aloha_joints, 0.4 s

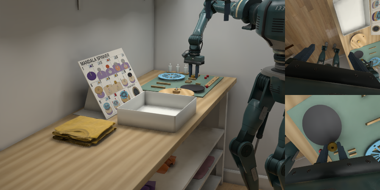R joints 42 98 -82 124 -110 55 9, 247 -428 82, 0 -2 -100, 41 -91 1, 29. L joints 128 10 -110 62 -51 97 -132, 507 51 477, 0 0 -100, 0 -100 0, 110. Torso joints 447. Base. Camera 1766 1499 668, -50 -82 -28, -86 52 0
[2.232, 0.166, -1.925, 1.086, -0.898, 1.694, -2.298, 1.00, 0.730, 1.711, -1.429, 2.164, -1.924, 0.957, 0.157, 0.26, 0.447, 0.000, 0.000, 0.000]

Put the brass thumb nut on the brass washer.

[2.231, 0.167, -1.925, 1.087, -0.898, 1.693, -2.298, 1.00, 0.841, 1.420, -1.307, 2.056, -1.909, 1.230, 0.059, 0.00, 0.447, 0.000, 0.000, 0.000]
